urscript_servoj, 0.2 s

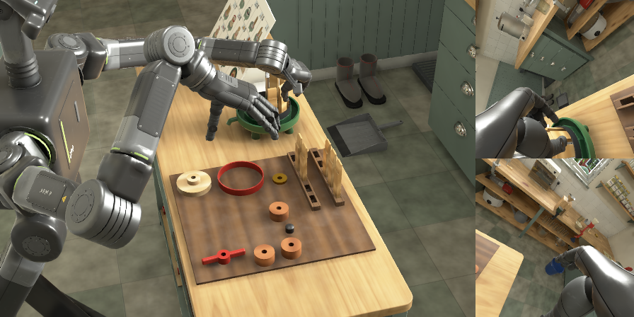R joints 111 44 -63 101 -101 104 -134, 457 -204 514, 7 -5 -100, 99 9 7, 96, tips 15 -12 123, 21 106 124, 4 106 125, -13 107 122, -28 104 102. L joints 64 44 -57 80 26 -97 51, 565 412 185, -20 29 -94, -82 -58 -1, 13, tips 15 -27 124, 15 -67 126, 6 -44 74, -10 -40 66, -22 -39 60. Torso joints 383. Base. Camera 524 -1361 1357, -5 79 -62, 100 4 -4
servoj([1.9382, 0.7749, -1.1080, 1.7706, -1.7710, 1.8122, -2.3355]) # right
rq_move(0) # right
set_thumb([0.015, -0.012, 0.123]) # right
set_index([0.021, 0.106, 0.124]) # right
set_middle([0.004, 0.106, 0.125]) # right
set_ring([-0.013, 0.107, 0.122]) # right
set_little([-0.028, 0.104, 0.102]) # right
servoj([1.1199, 0.7604, -0.9928, 1.4032, 0.4616, -1.7011, 0.8889]) # left
rq_move(221) # left
set_thumb([0.015, -0.027, 0.124]) # left
set_index([0.015, -0.067, 0.126]) # left
set_middle([0.006, -0.044, 0.074]) # left
set_ring([-0.010, -0.040, 0.066]) # left
set_little([-0.022, -0.039, 0.060]) # left
set_torso([0.383])
set_base([0.000, 0.000, 0.0000])

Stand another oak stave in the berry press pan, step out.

servoj([1.9354, 0.7764, -1.1088, 1.7727, -1.7724, 1.8098, -2.3347]) # right
servoj([1.1237, 0.7084, -1.0528, 1.4687, 0.4675, -1.6562, 0.8234]) # left
set_thumb([0.016, -0.027, 0.124]) # left
set_index([0.015, -0.066, 0.126]) # left
set_ring([-0.010, -0.040, 0.065]) # left
set_little([-0.021, -0.039, 0.060]) # left
set_torso([0.384])
set_base([0.000, 0.000, 0.0003])
